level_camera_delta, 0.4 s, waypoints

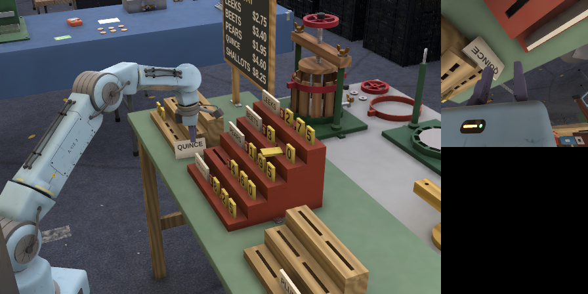R -108 785 1496, 7 100 0, -2 0 -100, 37. Base. Camera 893, -1 48 88, 100 3 0

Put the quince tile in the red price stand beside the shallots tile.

R470524556499467498500 B500500500
